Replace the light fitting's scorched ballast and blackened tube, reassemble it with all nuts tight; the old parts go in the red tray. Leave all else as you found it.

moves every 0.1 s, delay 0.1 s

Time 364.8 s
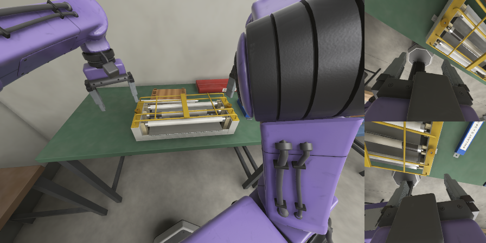C544 R557564358500600500589500546094e527510280 L449562337500600500589500546094e442520254 E472544

hold
L500501500
R500501500e498495501 Le500493499
Re497490501 Le500487498
Re496486502 Le499482498
R500500499e496486502 Le499482498
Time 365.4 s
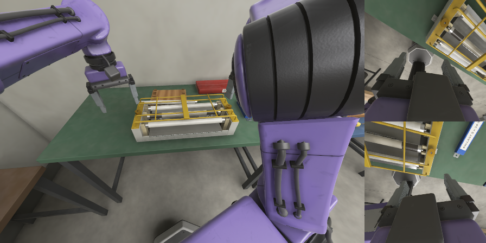C544 R557566358500600500589500546094e526511280 L449565337500600500589500546094e442520254 E472544

R500499499e496488501 L500499500e499485499
Re498492501 Le500490499
hold
hold
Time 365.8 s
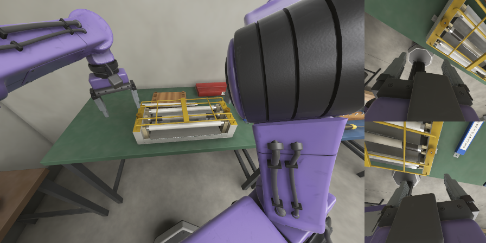C544 R557571358500600500589500546094e525511280 L449569337500600500589500546094e442520253 E472544

hold
hold
Re511494496
Re521490493
Re527488492
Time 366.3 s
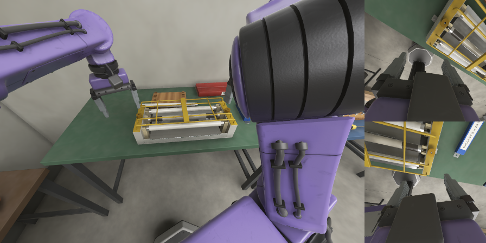C544 R557571358500600500589500546094e526510280 L449569337500600500589500546094e442519253 E472544

hold
hold
hold
hold
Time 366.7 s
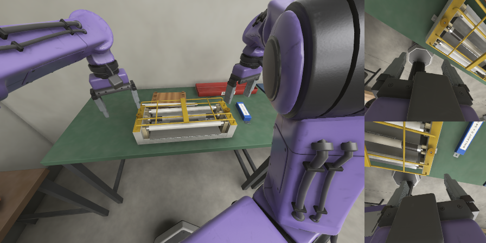C544 R557571358500600500589500546094e532507278 L449569337500600500589500546094e442519253 E472544

B501500497
R500500500 B503500490
B507500478
B511500465
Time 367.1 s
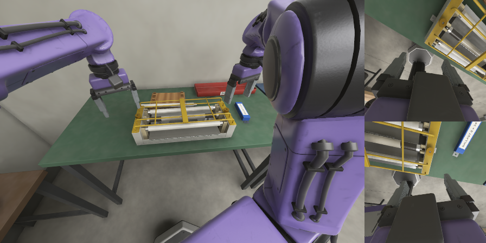C544 R557571358500600500589500546094e532507278 L449569337500600500589500546094e442519253 E472544

R501501501 L501501501 B515499454
B517499445
R502500500 L502500501 B520499438
B522499431
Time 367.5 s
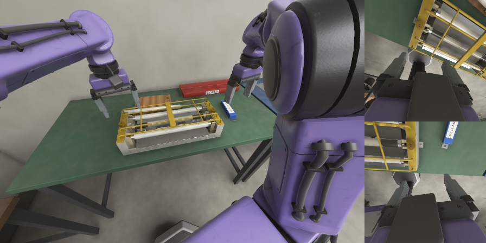C544 R557571358500600500589500546094e532507278 L449569337500600500589500546094e442519251 E472544

B524498425
B525498421
B526498421
R501500500 L501500500 B525498421
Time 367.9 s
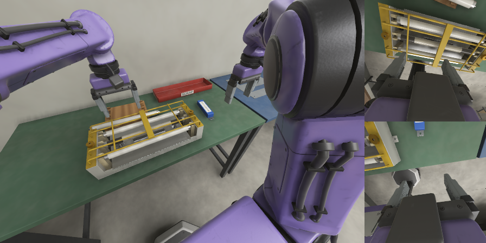C544 R557571358500600500589500546094e532507277 L450569337500600500589500546094e442519250 E472544

B524498422
B523498426
B522498433
B520499440
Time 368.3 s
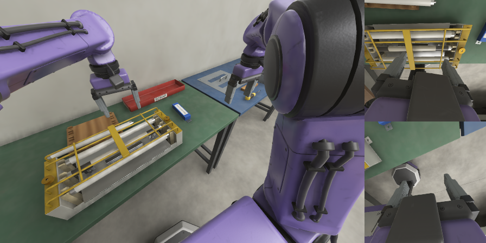C544 R558571358500600500589500546094e532507278 L450569337500600500589500546094e442520251 E472544

B517499448
B514499457
R499499499 L499499498 B510499467
B507499479
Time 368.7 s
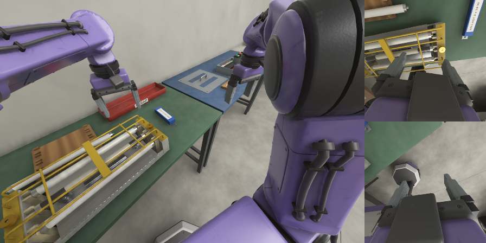C544 R558571358500600500589500546094e532507278 L450569337500600500589500546094e442520252 E472544

hold
R498499499 B505500506
B512500522
R497500501 L498500500 B522500539
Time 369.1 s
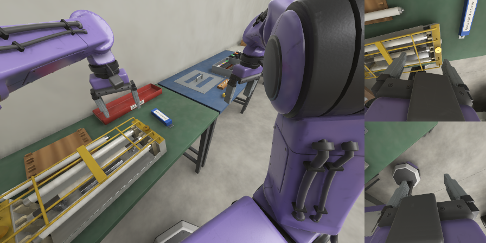C544 R557570358500600500589500546094e533507278 L449569337500600500589500546094e442519254 E472544

L496502502 B531501554
B537502566
R496500502 L496501501 B541502573
L497500499 B542503574
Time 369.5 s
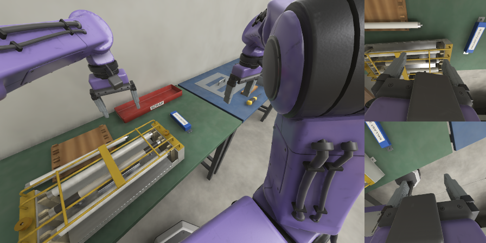C544 R557571358500600500589500546094e535507275 L449569336500600500589500546094e444519252 E472544

B541503572
B537502565
B531502553
B522501540
